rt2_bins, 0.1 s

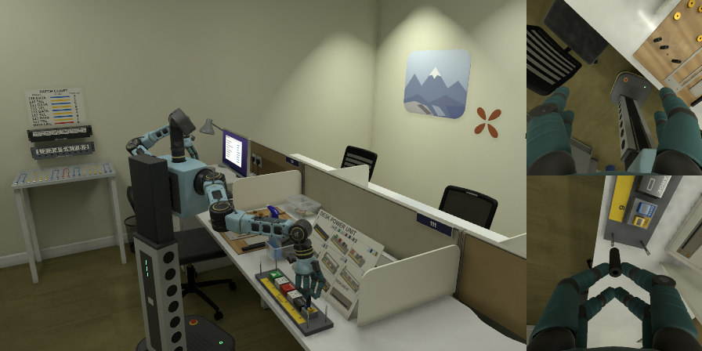R 5 -811 910, -1 -25 -97, 100 -9 1, 9, tips 18 -11 131, 19 14 131, -19 6 128, -19 -5 128. L 309 321 1127, 0 1 -100, 34 -94 0, 112, tips 19 66 131, 19 -66 131, -19 -66 131, -19 66 131. Base. Camera -924 -1514 1672, 68 68 -28, 70 -71 -2

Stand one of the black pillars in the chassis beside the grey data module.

0 128 128 128 128 128 128 255 128 128 128 128 128 128 128 128 128 128 128 128 128 128 128 128 128 128 0 128 128 128 128 128 128 128 128 128 128 128 128 128 128 128
